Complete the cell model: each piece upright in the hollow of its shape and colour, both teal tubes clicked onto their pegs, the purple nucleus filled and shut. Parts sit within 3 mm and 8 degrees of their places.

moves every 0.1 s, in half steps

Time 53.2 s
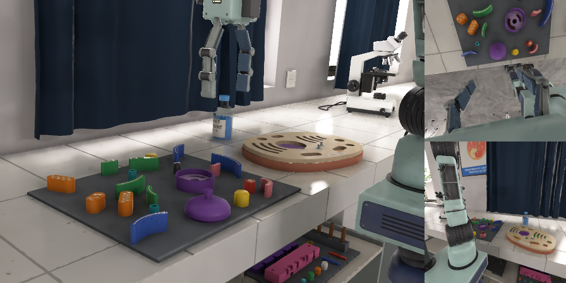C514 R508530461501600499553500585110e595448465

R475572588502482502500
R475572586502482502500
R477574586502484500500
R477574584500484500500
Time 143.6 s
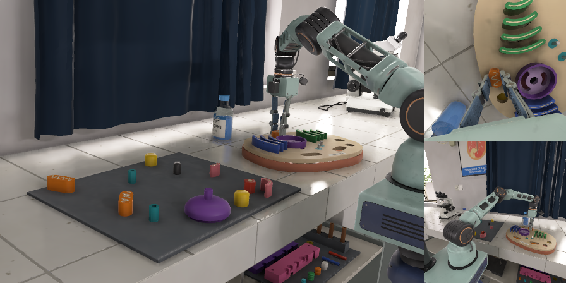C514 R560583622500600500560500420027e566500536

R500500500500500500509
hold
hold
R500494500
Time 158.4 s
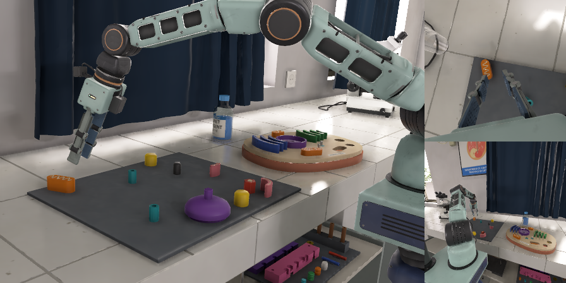C514 R425575498463593509524500597040e533495465

R450526479501506506500e474556499
R471528489
R486522497
R496516502500500502500
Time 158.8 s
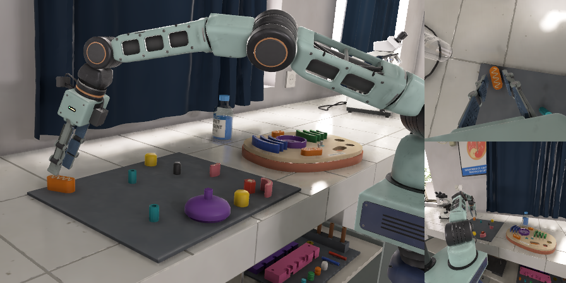C514 R417580495461592511527500596040e528505466

hold
hold
R500500500
hold
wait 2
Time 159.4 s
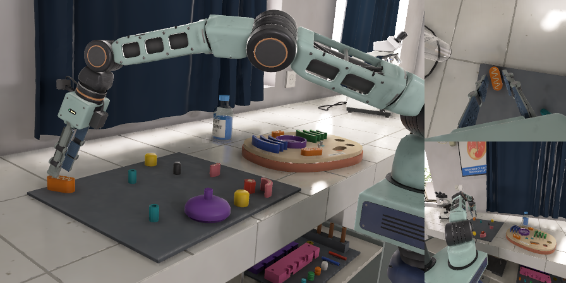C514 R417581495461591511527500596040e528505465

R500510498500502500500
R500518496
R500524498
R500524500
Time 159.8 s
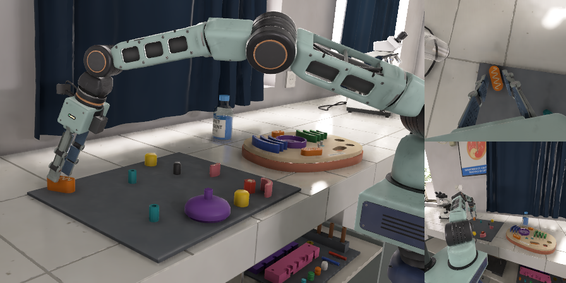C514 R417585495461591511528500596040e528507465

R500518500
R500508500500500500481
R500502500
hold
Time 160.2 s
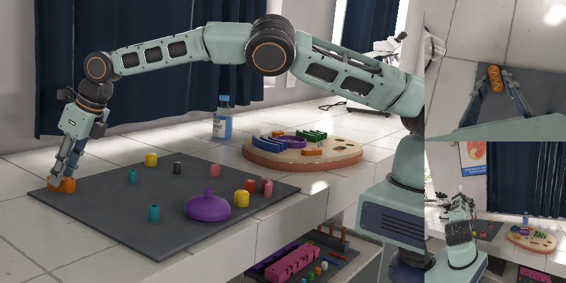C514 R417587495461591511528500596030e528507465

R500500500
hold
hold
R500498500
R500488500500500500490
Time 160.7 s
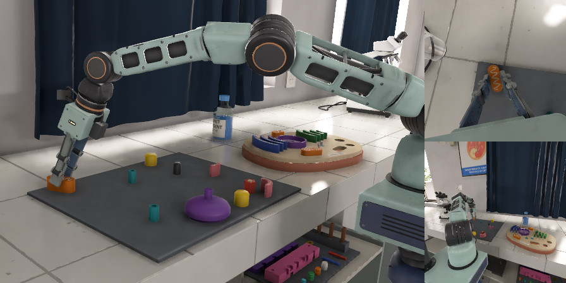C514 R417587495461591511528500596027e528507465

R504472502
R517456508500504500500
R532446517500510500500
R559444530500518500500
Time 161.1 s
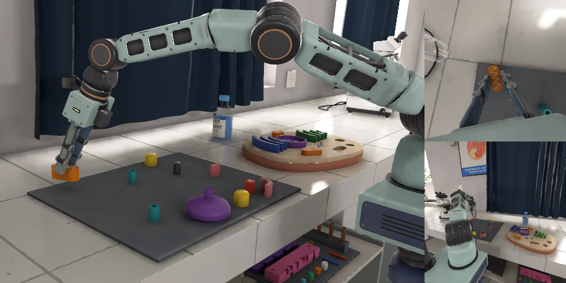C514 R422577497461591513532500595027e533495462

R584452543500526500500
R601464553500532498500
R608474560500534498500e551430471
R612486562500534498500
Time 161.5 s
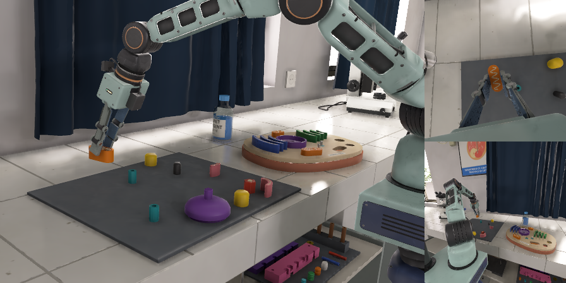C514 R441571507464591520551501586027e542481458

R614492560500534498500
R612496560502534498500
R612498560502536498500
R614500560500536498500
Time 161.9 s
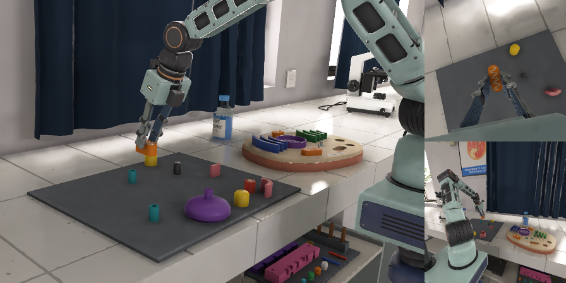C514 R467570520470591529571501570027e553470455

R614500560500534498500e531476489
R614500562500534498500
R610498560500534498500
R614498562500536498500
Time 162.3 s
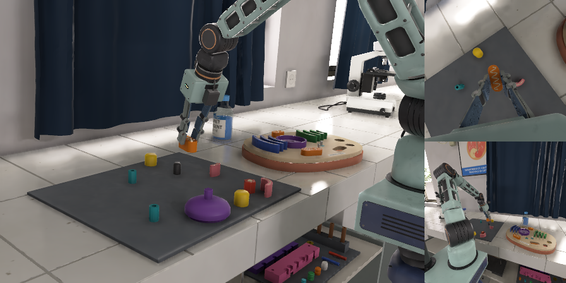C514 R492570533479591535587501550027e561464454

R612498560500536498500
R614500560500534498500
R612500560500534498500
R614500560502536498500e506496505
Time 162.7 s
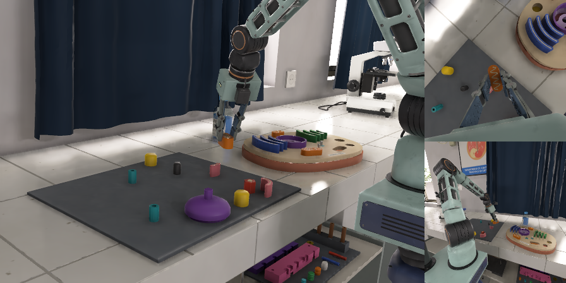C514 R517570546489592539597501526027e566460456

R612498560502534498500e501498508
R612498560500534498500e500498516
R614498560500534500500e497498524
R614500560500534500500e495500530
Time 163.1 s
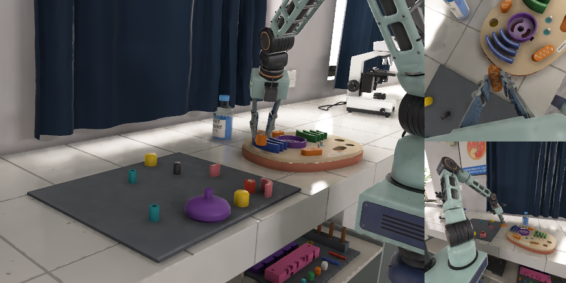C514 R542570559499592540600501500027e567459460

R615500558500534498500e492502535
R615500558500534498500
R615500558502534498500
R615502558502534498500
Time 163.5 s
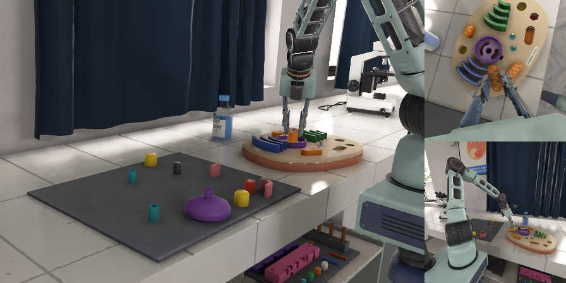C514 R567570571510592539597500475027e566459470

R615504558500534498500
R611506558500534500500
R609510556500534500500
R595514548500528498500
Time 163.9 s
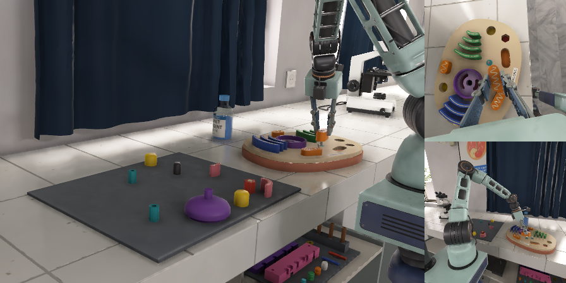C514 R591572584519592534587500451027e564462485

R576516538502522498500
R555520528502516498500
R534522518502510500500
R515518508
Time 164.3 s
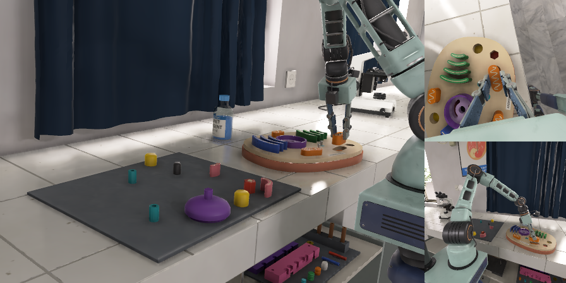C514 R604576590524592532580500440027e564466496

R504514500
R500508500500500500500
R498502500
hold
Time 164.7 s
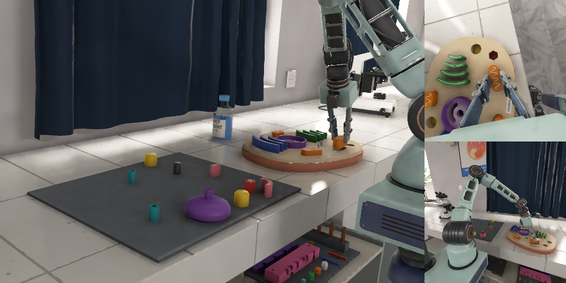C514 R604578591524591532580500440027e564467498

hold
hold
R500502500
R500504500
R502508498
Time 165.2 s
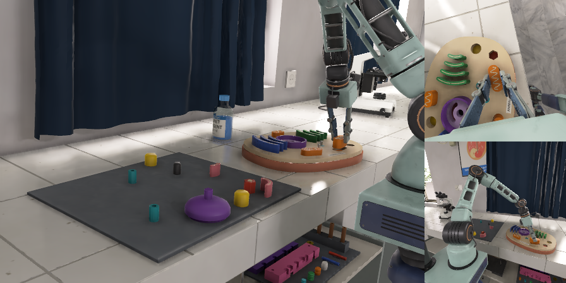C514 R604578590524591532580500440027e564467498

R502508498
R502508500
R500508500
R500510500
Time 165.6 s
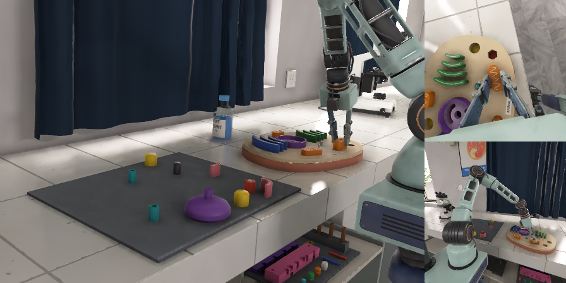C514 R605580590524591532580500440027e564467499

R500510500
R500508500
R500508500
R500508500
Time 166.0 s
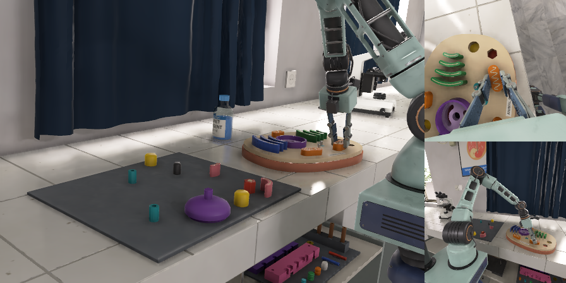C514 R605582590524591532580500440027e563468500

hold
hold
hold
R500500500500500500510
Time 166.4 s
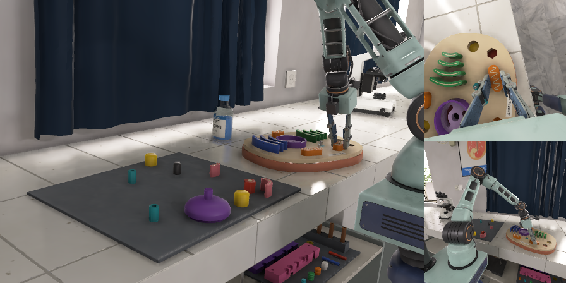C514 R605583590524591532580500440029e563468500

hold
hold
hold
R500494500
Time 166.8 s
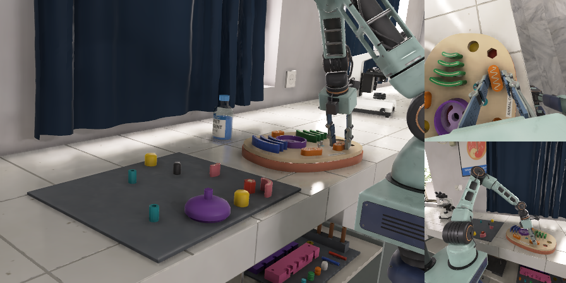C514 R605583590524591532580500440037e563468500

R500482500e495498489
R490468497
R473460491498500502500
R447462484496500504500
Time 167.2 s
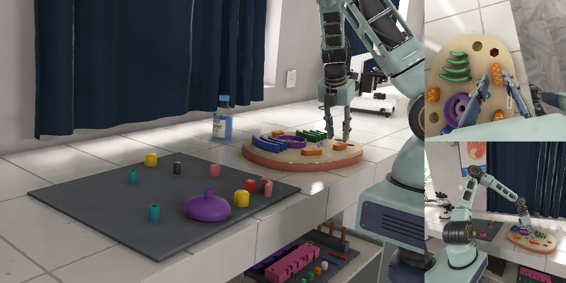C514 R601576589523592531580501440037e562467496

R416472477493500505500
R394482471489502505509
R385488470489502507500
R381494469489502507500
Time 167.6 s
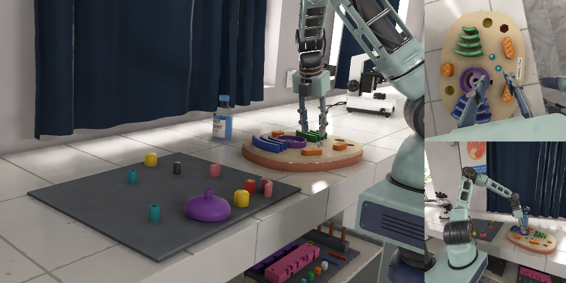C514 R578572583519595525579500439046e557468487

R379498467489502509500
R377500465491500509500e474518477
R381500465491500509500e474520481
R383500468489502509500e477520490
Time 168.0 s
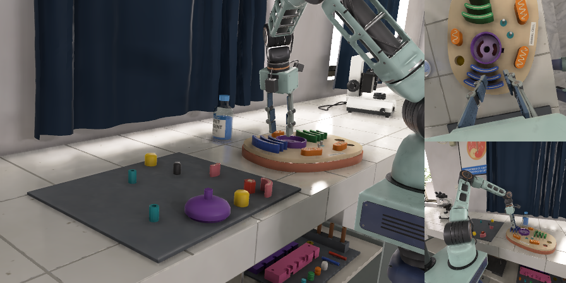C514 R552571576514597518578500438046e551472482

R381502467489502509500e478522496
R379502467489500509500e478522498
R379500465489500511500e478524500
R385500468491502509500
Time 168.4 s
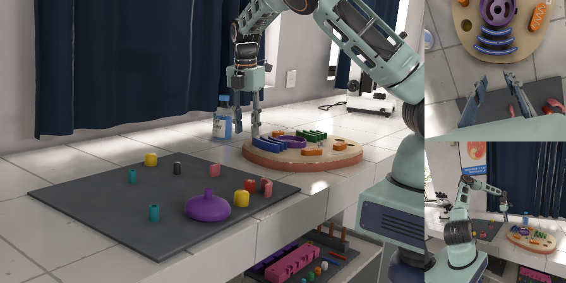C514 R525571569508599510578500437046e546477481

R381502467491502509500
R381502467491500511500
R383502468489500511500
R383502468489500509500
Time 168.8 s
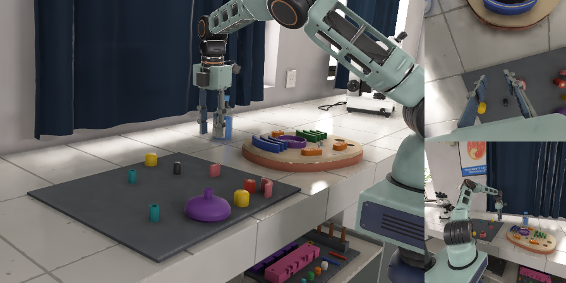C514 R499571561502600502577500437046e541484484

R381504469491502509500
R381508467491502511500
R385512468491500511500
R396516473491500509500
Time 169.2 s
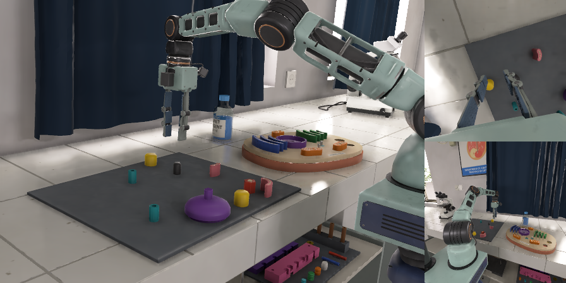C514 R474573554497600496577500436046e536496491

R412522479493502509500
R435526485495502508500
R457528489495500506500
R476526496
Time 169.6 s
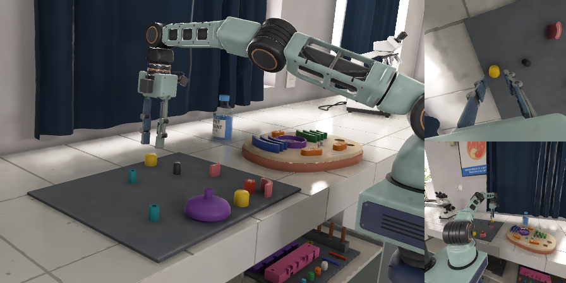C514 R461578551494599492577500436046e533508500

R492520501
R498510502
R500504500
hold
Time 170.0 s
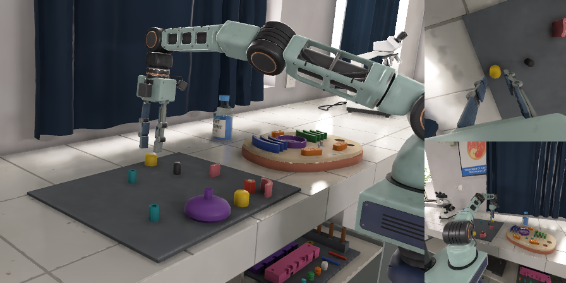C514 R461580551493599492577500436046e533510500

hold
hold
hold
R500512500
R502522498500502500500
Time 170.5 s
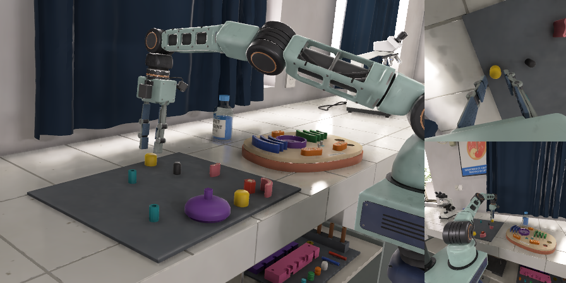C514 R461582551493599492576500436046e533510500

R502530498e494508485
R500528500
R500520502
R500508500500500502481
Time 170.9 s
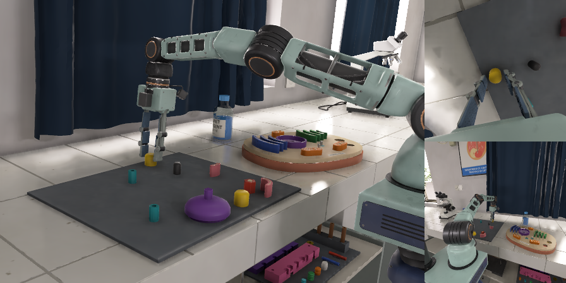C514 R461587551492599492576500435046e532512499

R500502500
hold
R500502500
R500502500500500498491
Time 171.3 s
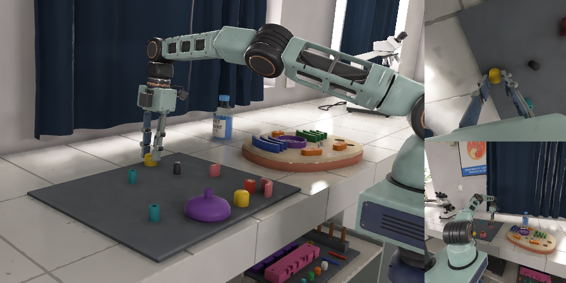C514 R461587551492599492576501435032e532511498

hold
R500500500500500500500
R500490500
R502476502
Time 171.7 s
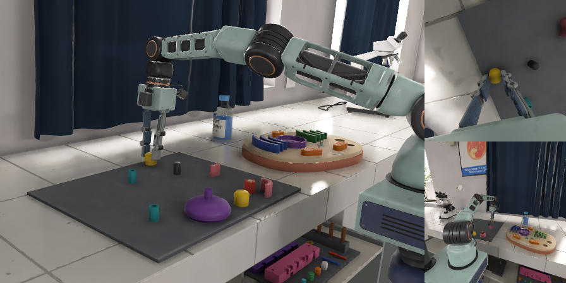C514 R461586551492599492576501435031e532511498

R511456507
R524442517
R547440535
R569444551500498500500
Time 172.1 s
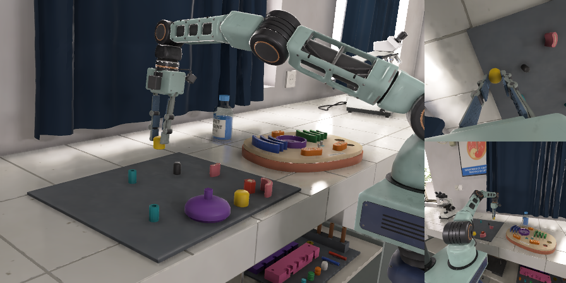C514 R468574556492599492576501435031e534504499

R586456563
R594468566500498498500e525462515
R597480571e524472519
R597488571500498498500e526476525
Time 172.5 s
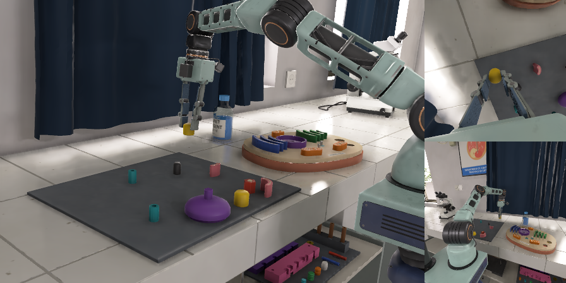C514 R489568571492599492577501436031e540495502

R599494571e527480531
R601498573500498498500e528486535
R599500573500498498500e528492541
R601502571500498498500e532496544
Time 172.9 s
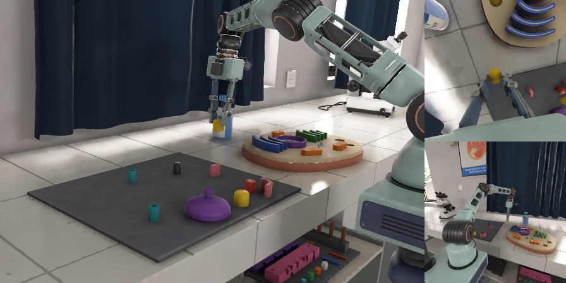C514 R511567586493599491578500438031e547491510

R597504569500498500500e533500546
R597506571500498500500e533506548
R597510571
R595516568500498498500
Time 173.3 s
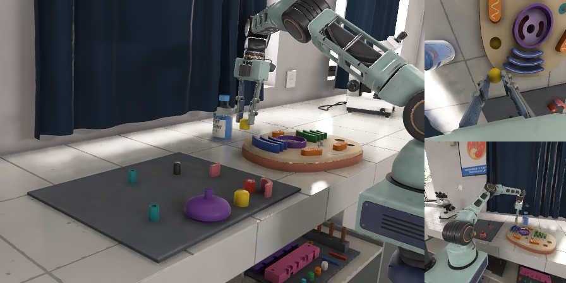C514 R532569602493599491579500439031e554492521

R582520559
R564524545502498500500
R541528530
R524530519
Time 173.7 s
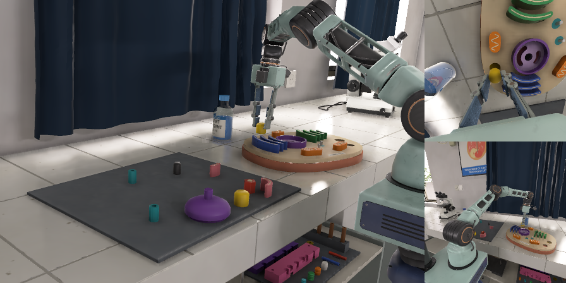C514 R545575610493599492580501440031e560496529

R509524507
R502516500
R500506500
hold
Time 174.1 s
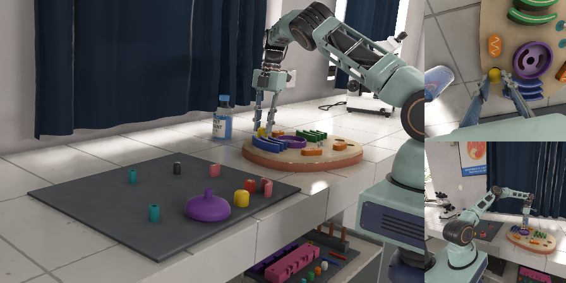C514 R545578611493599492580501440031e560497530

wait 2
R500500500
R500502500
R500504498
R500506498
R498508500
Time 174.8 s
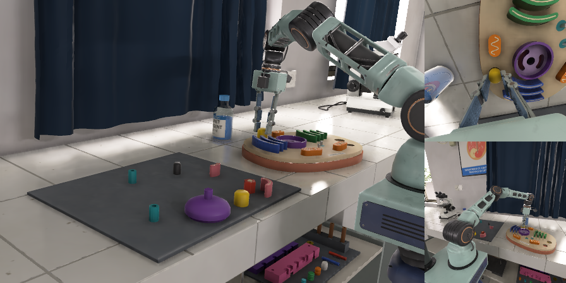C514 R545578611493599492580501440031e560497530

R498510500
R500512500
R500510500
R500510500
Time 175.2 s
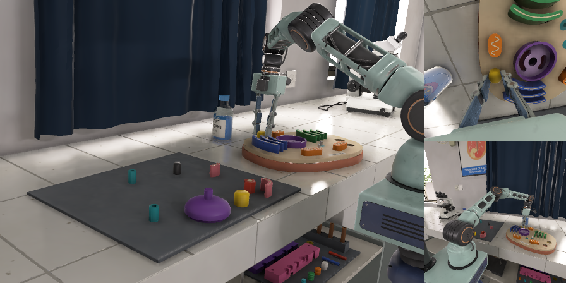C514 R545581611493599492580501440031e560498530

R500510500
R500510500
hold
hold
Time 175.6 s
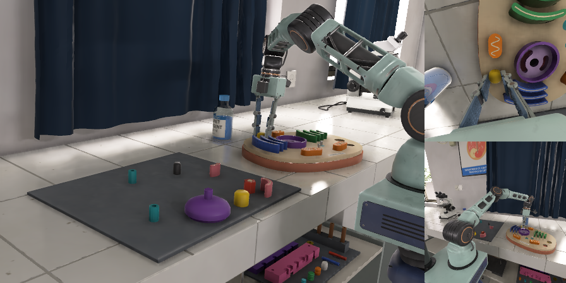C514 R545582611493599492580501440031e560498531

R500502500500500500510
hold
hold
hold
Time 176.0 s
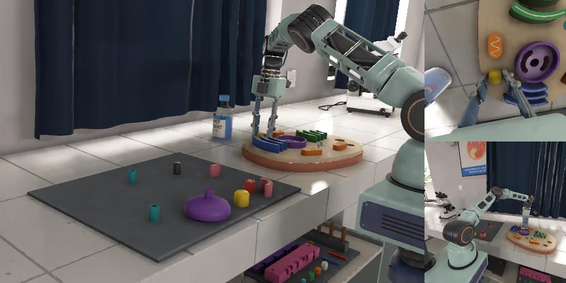C514 R545583611493599492580501440041e560498531

R500494500
R500482500
R500466496
R499450488e497480486
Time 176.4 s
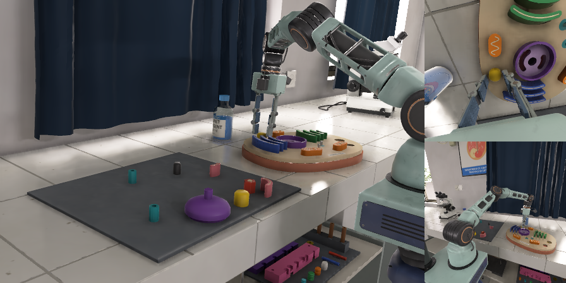C514 R545579611493599492580501440042e560497530

R492450463
R486462426500500498500
R480476399502502496504
R480484387
